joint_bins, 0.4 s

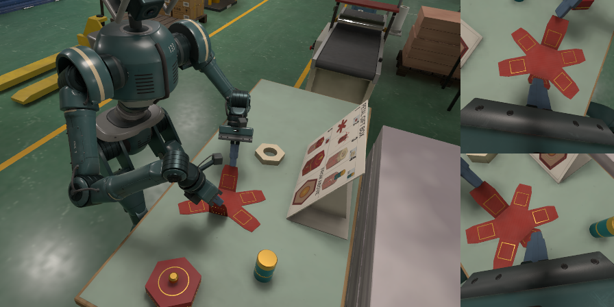R joints 34 26 -21 104 -121 93 -45, 506 -130 100, 27 51 -82, 96 -20 19, 0. L joints 33 23 -38 121 -135 91 0, 432 34 97, 34 -47 -82, -84 -53 -4, 0. Torso joints 361. Base. Camera 864 -609 771, -44 63 -63, 78 62 8

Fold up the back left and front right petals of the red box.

139 117 109 136 114 144 156 0 152 106 115 100 129 142 130 1 128 128 128 128
